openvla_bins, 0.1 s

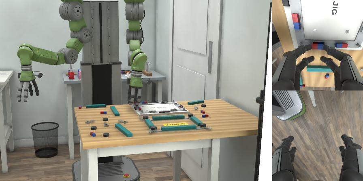R -603 34 1969, 0 98 21, -16 21 -96, 126, tips 18 -74 147, 18 74 147, -18 74 147, -18 -74 147. L -16 66 1967, -12 98 17, 23 20 -95, 29, tips 19 22 147, 18 -23 147, -18 -16 145, -18 16 145. Base. Camera 509, 0 -98 -20

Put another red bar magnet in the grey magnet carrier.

128 128 128 128 128 128 255 128 128 128 128 128 128 128 128 128 128 128 128 129 128 128 128 128 128 27 128 128 128 128 128 128 128 127 128 128 128 128 128 128 128
